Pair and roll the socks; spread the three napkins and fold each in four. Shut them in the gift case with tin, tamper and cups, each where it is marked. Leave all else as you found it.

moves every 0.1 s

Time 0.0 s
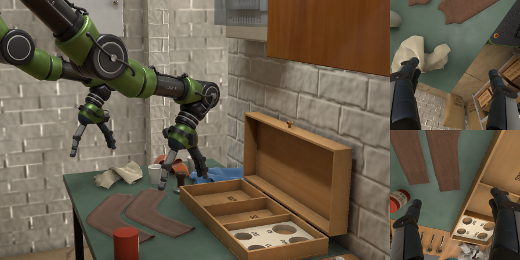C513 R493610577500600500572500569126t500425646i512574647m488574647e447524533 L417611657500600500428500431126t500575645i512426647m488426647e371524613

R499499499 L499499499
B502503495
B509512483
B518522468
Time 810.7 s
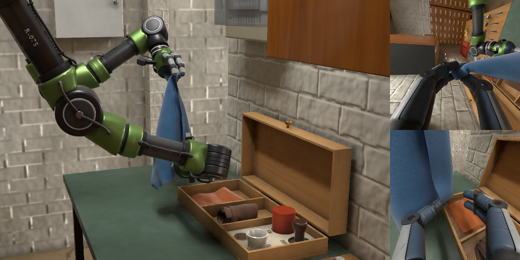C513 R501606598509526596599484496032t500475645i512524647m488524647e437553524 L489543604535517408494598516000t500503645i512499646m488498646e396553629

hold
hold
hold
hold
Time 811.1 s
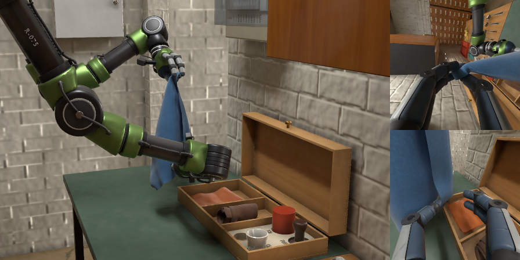C513 R501606598509526596599484496032t500475645i512524647m488524647e437553524 L489543604535517408494598516000t500503645i512499646m488498646e396553629

hold
hold
R499496499
R498493499
R498490499
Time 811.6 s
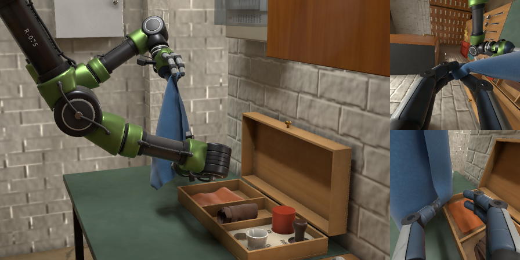C513 R501605598509526596599484496032t500475645i512524647m488524647e436553524 L489543604535517408494598516000t500503645i512499646m488498646e396553629

R498488499
R498487499
R499487498
R499488498
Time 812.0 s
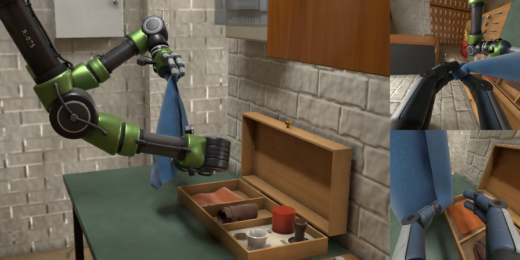C513 R501601597509526596599484496032t500475645i512524647m488524647e434554523 L489543604535517408494598516000t500503645i512499646m488498646e396553629

R499490499
R499493499
hold
hold
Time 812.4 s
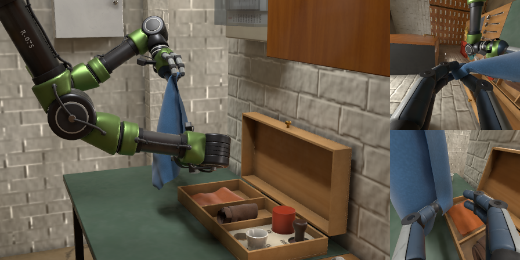C513 R501599597509526596599484496032t500475645i512524647m488524647e433554523 L489543604535517408494598516000t500503645i512499646m488498646e396553629

hold
hold
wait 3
R498499500t500504500i500495500m500496500
R497499500i500494500m500495500
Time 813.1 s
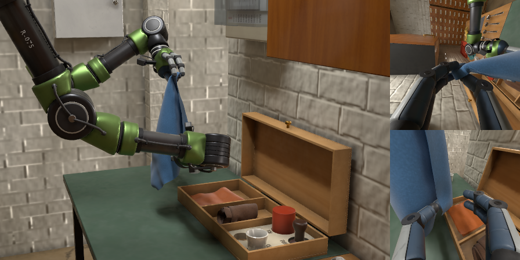C513 R501599597509526596599484496031t500475645i512523647m488524647e433554523 L489543604535517408494598516000t500503645i512499646m488498646e396553629

R496499500t500505500i500494500m500495500
R495500500t500505500i500494500m500495500
R495500499t500504500i500494500m500495500
R495499499t500504500i500494500m500495500
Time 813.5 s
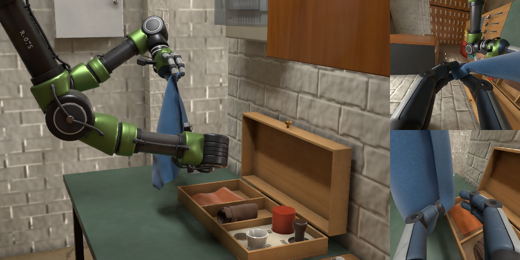C513 R499599597509526596599484496018t500481645i512516647m488518647e432555523 L489543604535517408494598516000t500503645i512499646m488498646e396553629

R496499499t500504500i500494499m500495500
R496499500t500504500i500494499m500495500
R495500500t500504500i500494500m500495500
Rt500504500i500495500m500495500
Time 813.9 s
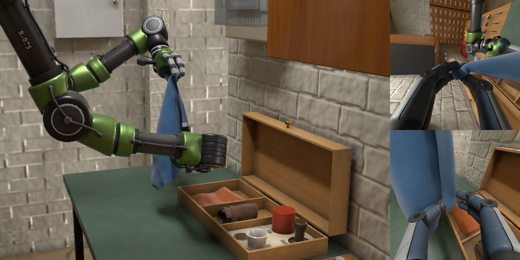C513 R498599597509526596599484496008t500486645i512509647m488512647e431555522 L489543604535517408494598516000t500503645i512499646m488498646e396553629

R496500499t500504500i500495500m500495500
Rt500505500i500494500m500494500
R497499499t500505500i500495500m500494500
Rt500505500i500495500m500494500
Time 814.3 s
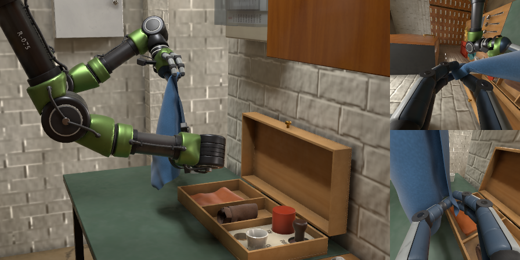C513 R498599597509526596599484496000t500491645i512504647m488506647e430556522 L489543604535517408494598516000t500503645i512499646m488498646e396553629

Rt500505500m500494500
Rt500506500
Rt500503499i500496498m500497499
Rt500512494i500489495m500490495
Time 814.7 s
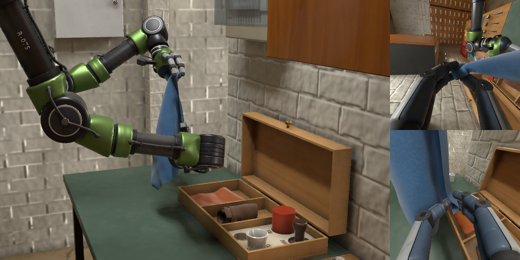C513 R497599597509526596599484496000t500492647i512504648m488503648e430556522 L489543604535517408494598516000t500503645i512499646m488498646e396553629

Rt500521488i500482490m500483491
Rt500527484i500478487m500478488
hold
Rt500525485m500480489
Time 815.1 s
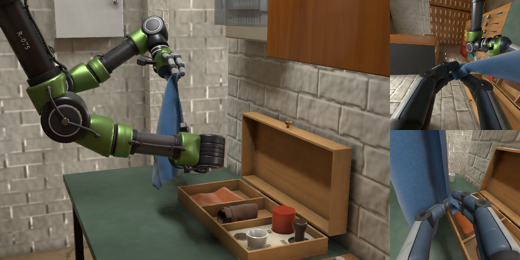C513 R497599597509526596599484496000t500494646i512502647m488501647e430556522 L489543604535517408494598516000t500503645i512499646m488498646e396553629

Ri500479489
hold
hold
hold
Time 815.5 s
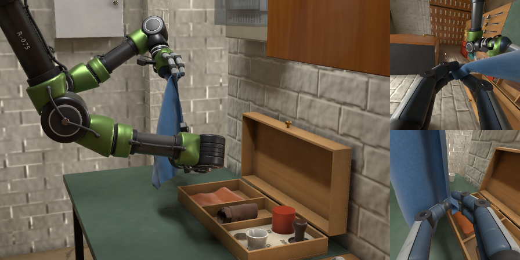C513 R497599597509526596599484496000t500494645i512502647m488501647e430556522 L489543604535517408494598516000t500503645i512499646m488498646e396553629

hold
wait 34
R498499499499500499500 L497499502501500499500
R496497499499501498500 L495497505503499498500
R494495499498502496500 L492496509506498496500
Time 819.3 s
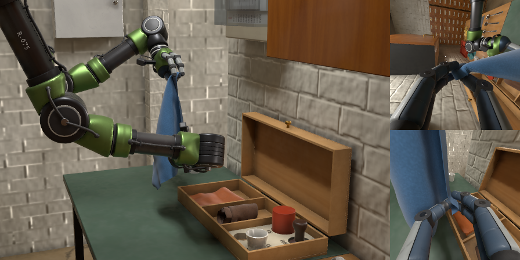C513 R497599596509526596598483496000t500494645i512502647m488501647e429556522 L489543604536518408495598517000t500503645i512499646m488498646e396553629

R493493499497503495500 L490495512509497494500
R492492498496504493500 L488495515513497493500
R492490498495505492500 L487495518516497492500
R491489498495505491500 L487496520517498491500
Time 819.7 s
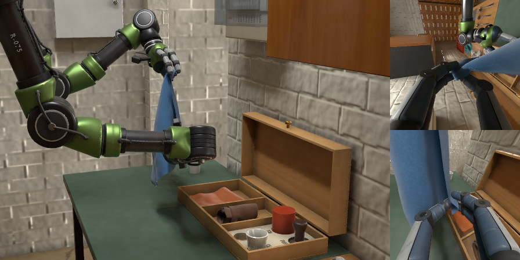C513 R495597596515530594597475492000t500494645i512502647m488501647e422559520 L486541609540527413501595530000t500503645i512499646m488498646e393554629

R492488498494504490500 L487497520518498491500
R492488498494504490500 L488497520518499491500
R493488499494504490500 L488497520518499492500
R493488499494504491500 L488498520519500492500
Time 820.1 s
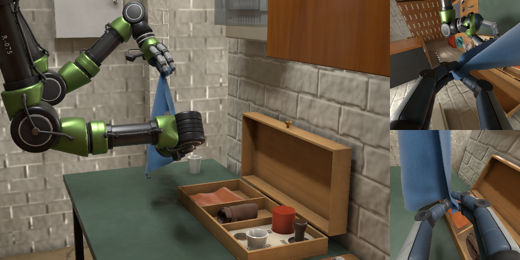C513 R493593595523534591593464490000t500494645i512501647m488501647e413561519 L482541616545540421510586550000t500502645i512499646m488498646e390556629

R493488499494504491500 L487499519519500493500
R493487499494504490500 L487500519519501493500
R492487500494504490500 L488500519519501493500
R493487500494504490500 L488501519519502494500
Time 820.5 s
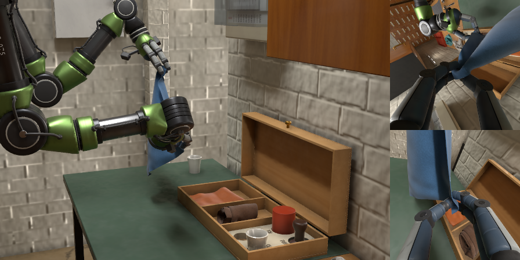C513 R491589595531538587588453489000t500494645i512501647m488501647e407562517 L478541623549553431517572567000t500502645i512499646m488498646e388557628

R494488501494503490500 L489502518519502494500
R494488501493503490500 L489503518520502495500
R494488501493503490500 L489504517520503495500
R494488501493503490500 L490504517520503495500
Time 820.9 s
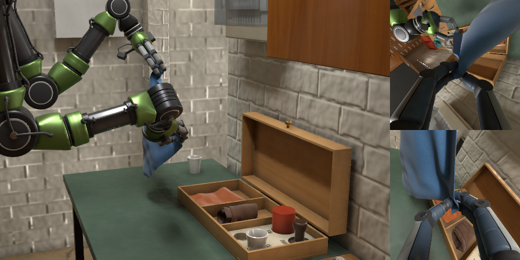C513 R490585596539541583581443490000t500494645i512501647m488501647e402562516 L475543630551564443523554581000t500502645i512499647m488498646e385558627

R494488501493503491500 L490504516519504495500
R495488502493503491500 L491504515520504496500
R495489502493503491500 L491505515520504496500
R495490502493502491500 L492505514520504497500
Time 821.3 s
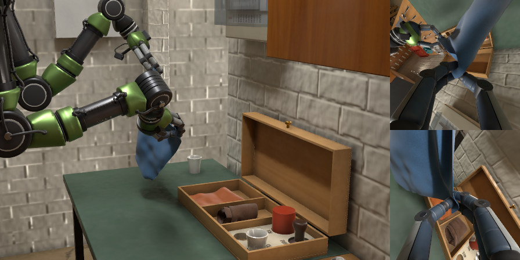C513 R488581596546543578574434492000t500494645i512501647m488501647e399562515 L472545636552573456530533590000t500502645i512499647m488498646e380559625

R496490501493502491500 L492505514520504497500
R496491501493502492500 L492506513520505497500
R496491501493502492500 L492507512520505497500
R496491501493502492500 L493508512519505498500
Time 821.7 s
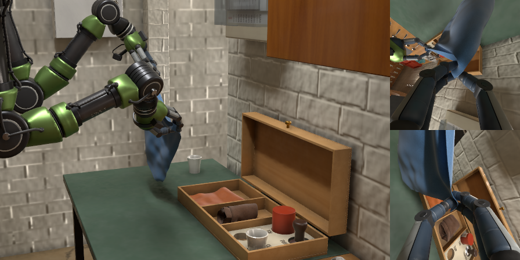C513 R487578597552544573567426496000t500494645i512501647m488501647e397562514 L470547640552580471536511593000t500502645i512498647m488498646e375561622

R496491501492501492500 L493508512519505499500
R496491501492501492500 L493509512520505499500
R497492501492501493500 L493510511520506499500
R497492501492502493500 L494510511520506500500
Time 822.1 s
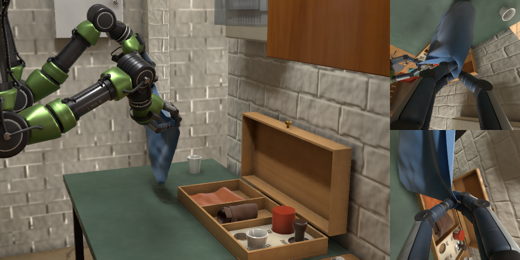C513 R486575598557545568560420502000t500494645i512501647m488501647e397562514 L468551645552584485542490590000t500502645i512498647m488497646e368562620

R497493501492502493500 L494511511520506500500
R497494501492501493500 L494512510520506501500
R497494500492501493500 L494513510520506501500
R498495500492501493500 L494513509520507502500
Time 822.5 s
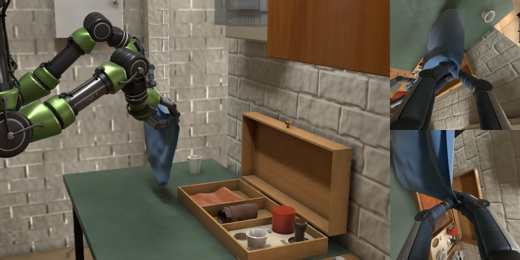C513 R486573599562546563554416509000t500494645i512502648m488501647e397562514 L467555648551586501548471583000t500501644i512497648m488497646e361562618

R498495500492501493500 L495513509520507502500
R498496499492501493500 L495514509519507503500
R499496499491501493500 L495515509519506504500
R499496499491501493500 L495516509520506504500
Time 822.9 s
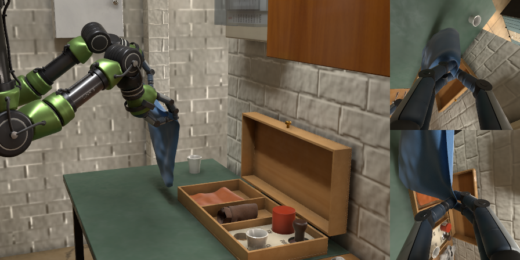C513 R485571600566546559547413516000t500495645i512502648m488501647e398562515 L466560650549586515556456570000t500501644i512496648m488497646e355562617

R499496499491501493500 L495516509520506505500
R499497498491501494500 L496516508518506505500i500523487
R499498497492501495500 L497514507515505505500
R500500496494501496500 L498512505512504504500t500479487
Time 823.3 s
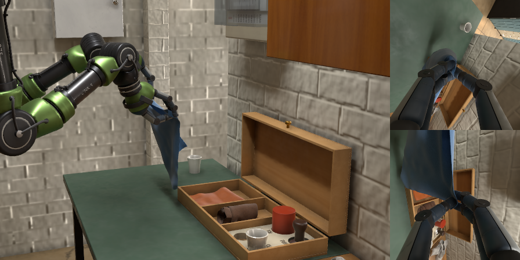C513 R485570601570547554541412524000t500495645i512503648m488500647e399562517 L465565652547584528563446556000t500500644i512493649m488497646e350562616

R500500496495500497500 L498510504509503503500
L497507504506501502500
hold
hold
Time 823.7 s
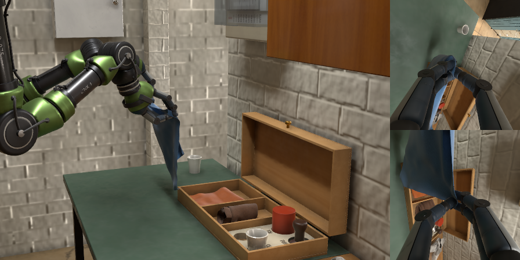C513 R484570601571547553538412527000t500495645i512503648m488500647e399562517 L465568653546583532566444550000t500500644i512493650m488497646e348562616

hold
hold
hold
hold
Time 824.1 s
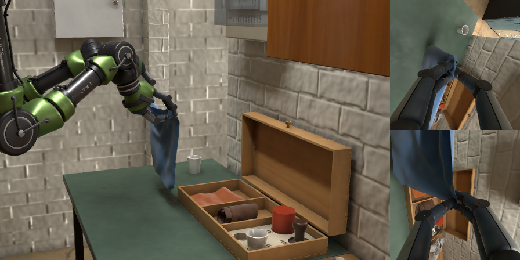C513 R484570601571547553538412527000t500495645i512503648m488500647e399562517 L465568653546583533566444550000t500500644i512493650m488497646e348562616

hold
hold
hold
hold
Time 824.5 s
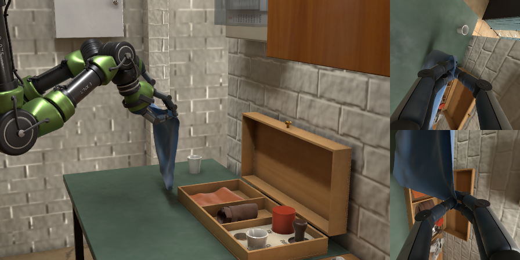C513 R484570601571547553538412527000t500495645i512503648m488500647e399562517 L465568653546583533566444550000t500500644i512493650m488497646e348562616

hold
hold
hold
hold
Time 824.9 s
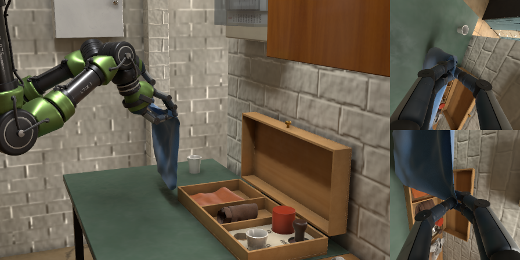C513 R484570601571547553538412527000t500495645i512503648m488500647e399562517 L465568653546583533566444550000t500500644i512493650m488497646e348562616

hold
R500501497 L498501502
R500501498 L499501500
R499500500 L499501498
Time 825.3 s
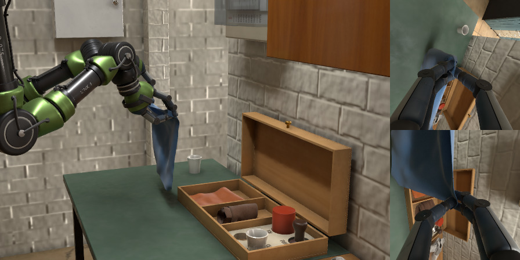C513 R484570602571547553538412527000t500495645i512503648m488500647e400562517 L465568653546583533566444550000t500500644i512493650m488497646e348562616

R499500501 L500500497
R498500501 L500500498
L500500498
hold
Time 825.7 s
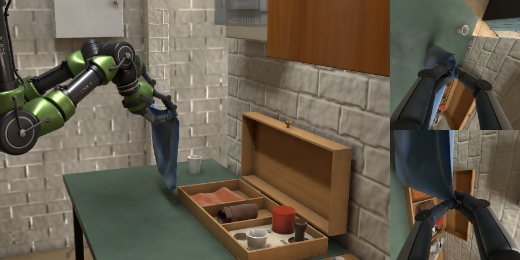C513 R484570602571547552538412528000t500495645i512502648m488500647e400562518 L466568652545583534566444550000t500500644i512493649m488497646e348562616

hold
hold
hold
hold
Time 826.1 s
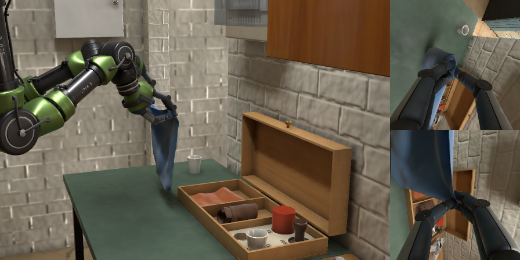C513 R484570602571547552538412528000t500495645i512502648m488500647e400562518 L466568652545583534566444550000t500500644i512493649m488497646e348562616

hold
hold
hold
hold
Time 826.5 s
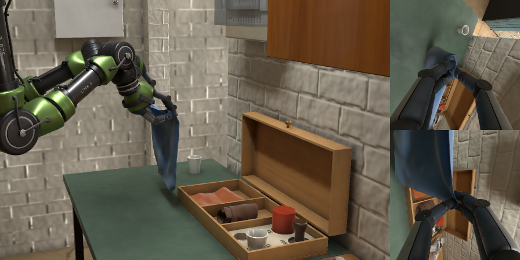C513 R484570602571547552538412528000t500495645i512502648m488500647e400562518 L466568652545583534566444550000t500500644i512493649m488497646e349562616

hold
hold
hold
hold
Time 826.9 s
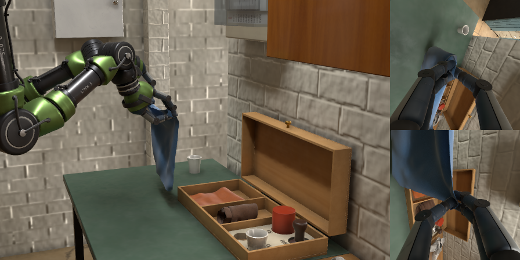C513 R484570602571547552538412528000t500495645i512502648m488500647e400562518 L466568652545583534566444550000t500500644i512493649m488497646e349562616

hold
hold
hold
hold
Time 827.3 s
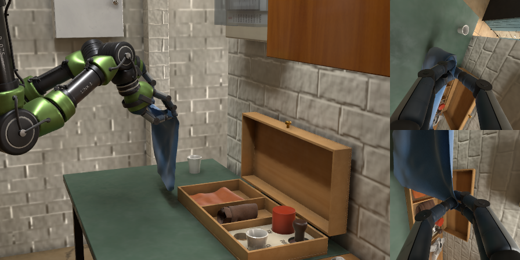C513 R484570602571547552538412528000t500495645i512502648m488500647e400562518 L466568652545583534566444550000t500500644i512493649m488497646e349562616

hold
hold
hold
hold
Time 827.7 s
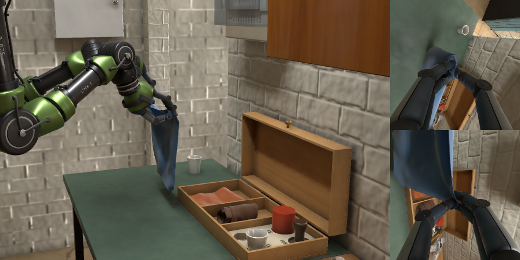C513 R484570602571547552538412528000t500495645i512502648m488500647e400562518 L466568652545583534566444550000t500500644i512493649m488497646e349562616

hold
hold
hold
L499499499500498499500
L500499498499496497500
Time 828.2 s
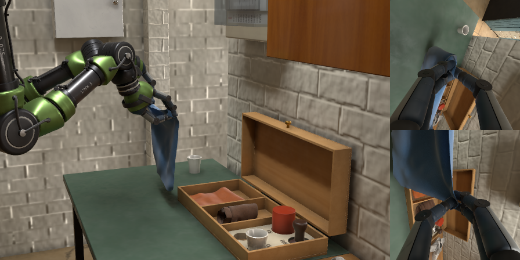C513 R484570602571547552538412528000t500495645i512502648m488500647e400562518 L466568652545583534565444551000t500500644i512493649m488497646e349562616

L500499496498493495500
L500500495497490493500
L500500495495486491500
L500500495493484489500
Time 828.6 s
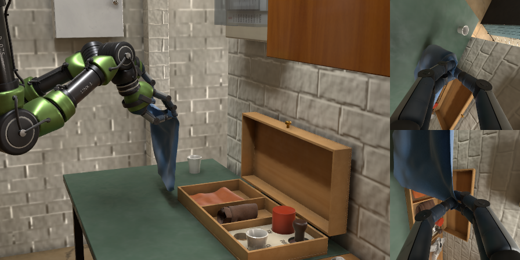C513 R484570602571547552538412528000t500495645i512502648m488500647e400562518 L466568650547581536556441559000t500500644i512494649m488497646e349562617

R499499500 L500499496492483488500
L500499496491483487500
L500499497490483487500
L500500497490484488500
